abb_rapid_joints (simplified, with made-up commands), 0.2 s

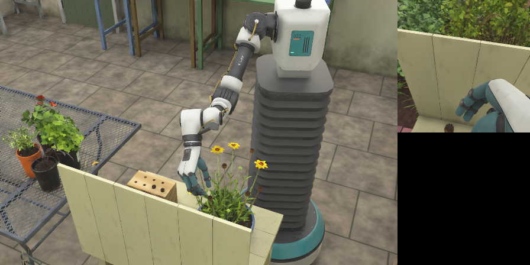R joints 42 21 72 26 -71 34, 664 -356 357, 23 46 -86, 87 -49 -3, 24, tips 15 27 124, 23 66 125, 6 66 125, -10 40 67, -21 39 60. Torso joints 446. Base. Camera 1596 -292 1269, -80 -7 -59, -7 100 -2
MoveAbsJ [42.0,20.6,72.4,25.9,-70.8,34.1], v10, fine, tool0;
g_MoveTo 23.9;
Set_thumb [14.8,27.3,124.4];
Set_index [23.2,66.3,125.4];
Set_middle [6.1,66.1,125.5];
Set_ring [-9.7,40.0,66.5];
Set_little [-21.2,39.2,59.7];
Set_torso [446.2];
Set_base [0.0,0.0,0.0];

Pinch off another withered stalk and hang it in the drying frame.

MoveAbsJ [42.1,20.5,72.1,25.7,-70.7,34.0], v10, fine, tool0;
g_MoveTo 23.7;
Set_thumb [15.3,27.5,123.9];
Set_index [23.5,66.5,125.4];
Set_middle [6.0,66.2,124.8];
Set_ring [-10.2,40.0,66.2];
Set_little [-21.2,39.2,60.0];
Set_base [0.1,-0.1,0.0];
